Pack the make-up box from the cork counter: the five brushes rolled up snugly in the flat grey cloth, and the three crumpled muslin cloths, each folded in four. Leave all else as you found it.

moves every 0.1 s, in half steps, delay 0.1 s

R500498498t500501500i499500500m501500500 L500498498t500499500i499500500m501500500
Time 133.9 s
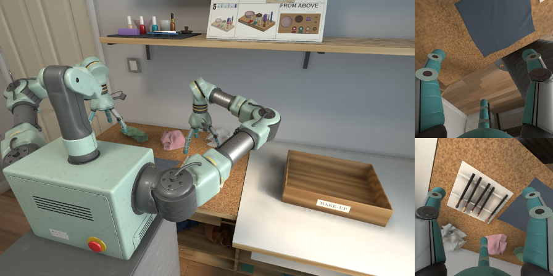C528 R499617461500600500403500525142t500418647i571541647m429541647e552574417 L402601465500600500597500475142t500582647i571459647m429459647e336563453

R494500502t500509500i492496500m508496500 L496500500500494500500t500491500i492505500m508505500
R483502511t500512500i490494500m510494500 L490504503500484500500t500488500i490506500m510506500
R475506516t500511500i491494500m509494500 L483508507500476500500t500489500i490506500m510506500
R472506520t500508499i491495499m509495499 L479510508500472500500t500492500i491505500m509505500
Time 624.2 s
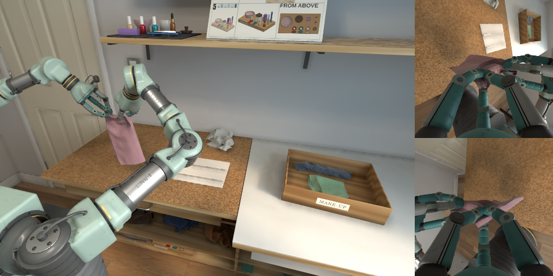C528 R424583462455574549552567447000t500492647i507501649m492505649e489580390 L405583469566575510574433507000t500505648i507497649m491493649e308567433

R492438521494510506500 L492438521494494500500i482510488
R493452516 L493452516496494500500
R495472508
L498490502
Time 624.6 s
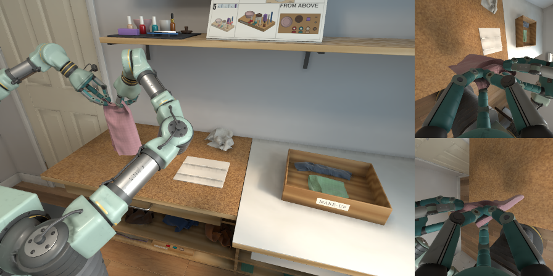C528 R423573466455575549548566442000t500492647i507501649m492505649e482571392 L404573473566575509574434513000t500505648i507497649m491492649e313561431

hold
L502498498500500500500
hold
L500498496
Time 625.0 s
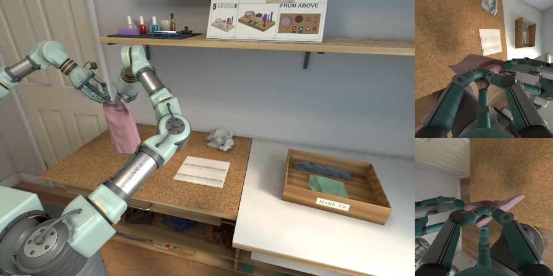C528 R422572467455575549547566442000t500492647i507501649m492505649e482570393 L404572474566575509574434514000t500505648i507497649m491492649e314560431

hold
hold
hold
hold
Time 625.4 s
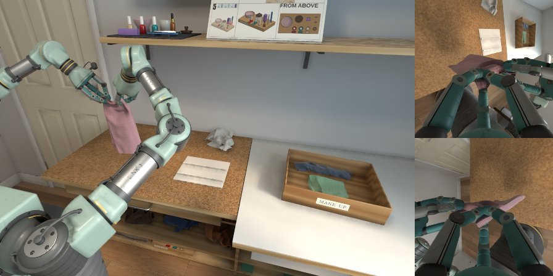C528 R422572467455575549547566442000t500492647i507501649m492505649e482570393 L404572473566575509574434514000t500505648i507497649m491492649e314560431

hold
hold
hold
hold
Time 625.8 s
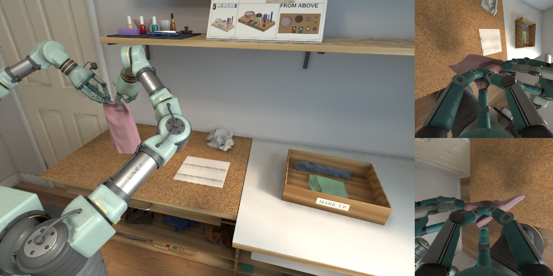C528 R422572467455575549547566442000t500492647i507501649m492505649e482570393 L404572473566575509574434514000t500505648i507497649m491492649e314560431

hold
B500499500
B500496500
B500490500
B501484500
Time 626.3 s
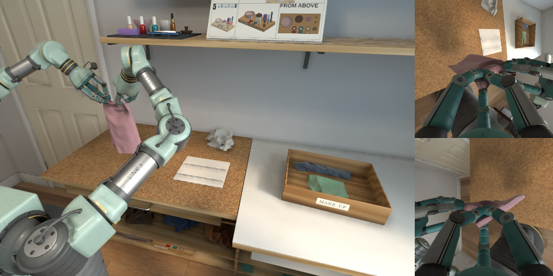C528 R423572467456575549547566442000t500492647i507501649m492505649e483570392 L404572473566575509573434514000t500505648i507497649m491492649e316560431

B501479500
B501474500
B501468500
B502463500
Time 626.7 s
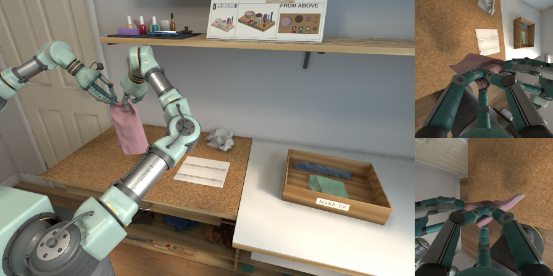C528 R431572465456575549547566442000t500492647i507501649m492505649e490570391 L412572472566575509574434514000t500505648i507497649m491492649e323560429

B502458500
B502454501
B502449501
B503445500
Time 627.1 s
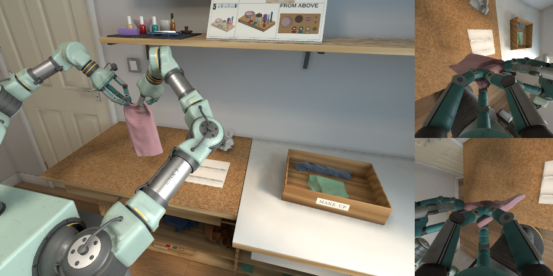C528 R450572461455575549547566442000t500492647i507501649m492505649e512570386 L431572467566575509573434514000t500505648i507497649m491492649e345560424

B503441500
B503438500
B503435500
B503432500
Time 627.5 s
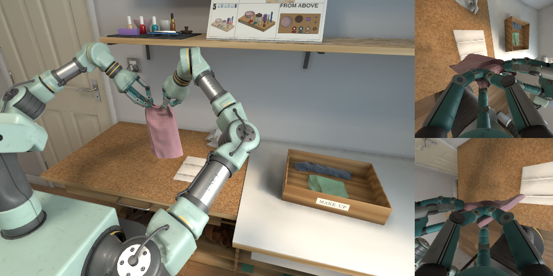C528 R474572456455575549547566442000t500492647i507501649m492505649e538570381 L456572462566575509573434514000t500505648i507497649m491492649e370560419

B503430501
B503427501
B503426500
B504424500
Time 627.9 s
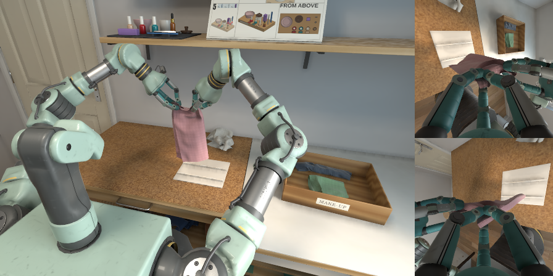C528 R500572450455575549548566442000t500492647i507501649m492505649e559570376 L481572457566575509573434514000t500505648i507497649m491492649e392560414

B504424500
B504423501
B503423500
B503423500
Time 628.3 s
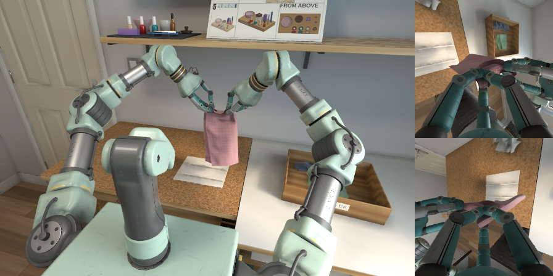C528 R535572443455575549548566442000t500492647i507501649m492505649e599570368 L516572450566575509574434514000t500505648i507497649m491492649e431560406

B503424500
B503425501
B503427501
B504429500
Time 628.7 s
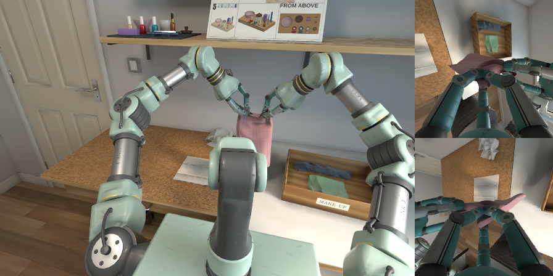C528 R566572436455575549548566442000t500492647i507501649m492505649e630570361 L548572443566575509574434514000t500505648i507497649m491492649e462560399

B504431500
B503434500
B502437501
B503440500
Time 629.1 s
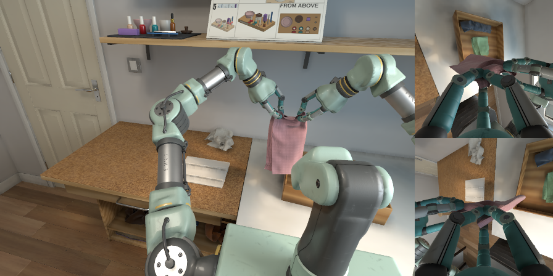C528 R591572431455575549548566442000t500492647i507501649m492505649e651570357 L573572438566575509574434514000t500505648i507497649m491492649e483560395

B503444500
B502449500
B502453501
B502457501
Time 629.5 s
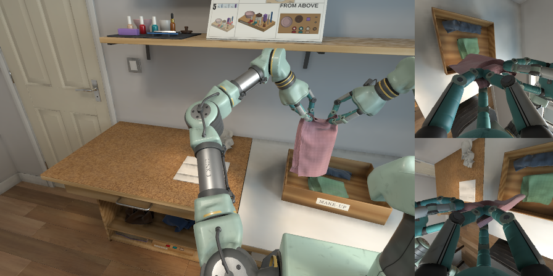C528 R617572426455575549548566442000t500492647i507501649m492505649e679570351 L599572432566575509574434514000t500505648i507497649m491492649e511560389

B502462500
B501467500
B501472500
B501477500
